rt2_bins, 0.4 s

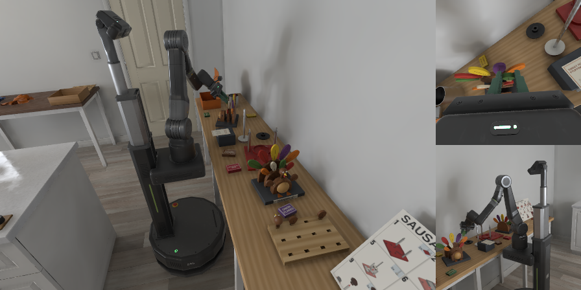R 400 334 219, 66 -10 -74, -41 -88 -24, 27. Base. Camera 107 -1051 744, 13 84 -53, 98 -19 -5

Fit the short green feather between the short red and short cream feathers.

0 142 170 96 129 125 140 255 128 128 128
